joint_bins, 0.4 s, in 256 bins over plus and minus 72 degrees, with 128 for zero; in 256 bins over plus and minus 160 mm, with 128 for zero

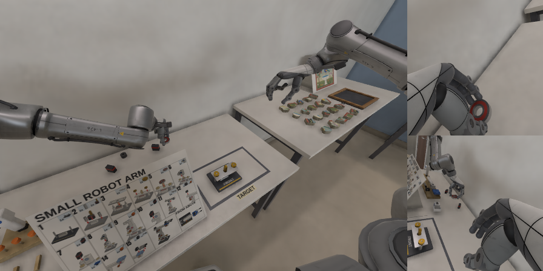R joints 67 84 -49 80 136 -78 -43, 622 -433 351, -10 25 -96, 50 85 18, 38, tips 14 23 134, 25 78 135, 7 77 136, -11 43 72. L joints 91 47 -106 109 42 -51 100, 693 60 157, 3 -7 -100, -99 14 -4, 38, tips 13 -18 134, 26 -71 136, 6 -72 135, -11 -47 60. Torso joints 671. Base. Camera 139 -19 638, 74 -15 -66, -20 -98 0

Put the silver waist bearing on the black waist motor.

128 128 128 128 128 128 128 93 128 128 128 128 128 128 128 128 128 128 128 128 136 112 133 129 136 113 140 56 128 128 128 128 128 128 128 128 128 128 128 128 127 128 128 128
